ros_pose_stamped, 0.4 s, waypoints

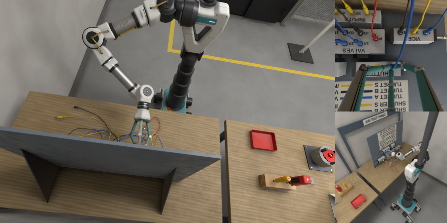R 676 -234 1048, 96 6 -27, 9 87 48, 3, tips 0 -6 199, 7 4 197, -9 5 197. Base. Camera 907 -191 1964, -45 7 -89, -10 99 13
pose: {position: {x: 0.6759, y: -0.2343, z: 1.0477}, orientation: {x: 0.185, y: 0.776, z: 0.174, w: 0.577}}
gripper: {position: 0.0029}
thumb: {thumb_x: 0.0000, thumb_y: -0.0056, thumb_z: 0.1987}
index: {index_x: 0.0067, index_y: 0.0040, index_z: 0.1967}
middle: {middle_x: -0.0085, middle_y: 0.0054, middle_z: 0.1969}
base: {forward: 0.0000, left: 0.0000, turn_left: 0.000}

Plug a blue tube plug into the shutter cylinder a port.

pose: {position: {x: 0.6735, y: -0.2347, z: 1.0501}, orientation: {x: 0.185, y: 0.776, z: 0.174, w: 0.577}}
gripper: {position: 0.0289}
thumb: {thumb_x: 0.0000, thumb_y: -0.0203, thumb_z: 0.1995}
index: {index_x: 0.0177, index_y: 0.0099, index_z: 0.1997}
middle: {middle_x: -0.0174, middle_y: 0.0101, middle_z: 0.1999}
base: {forward: 0.0001, left: 0.0000, turn_left: 0.000}
